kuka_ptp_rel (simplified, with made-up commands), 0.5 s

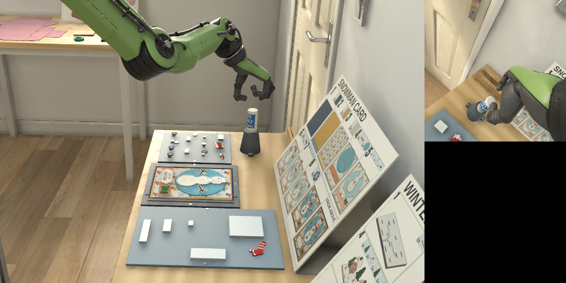R joints 20 33 69 -70 57, 530 -512 141, 0 0 -100, 44 -90 0, 19, tips 17 23 106, 17 71 107, 6 44 74, -10 40 66. Torso joints 854. Base. Camera -705 -742 645, 86 24 -45, 28 -96 2

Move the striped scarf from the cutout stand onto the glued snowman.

PTP_REL {A1 -0.14, A2 0.04, A3 0.26, A4 -0.12, A5 0.08}
GRIP(19.7)
SET_base({forward -63.9, left 1.2, turn_left -2.37})
